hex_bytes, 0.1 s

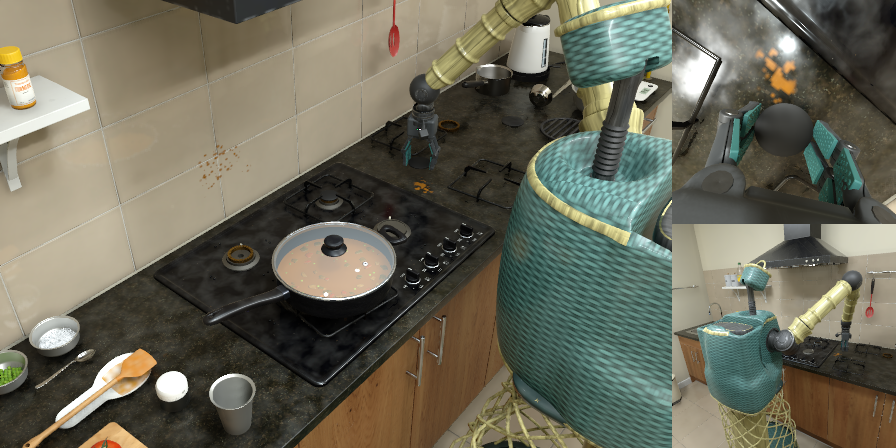R 242 1047 1790, 0 100 1, -94 0 35, 68. Base. Camera 1098, -1 58 81, 100 1 0

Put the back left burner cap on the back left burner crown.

93E8B57C3801808804794800800800
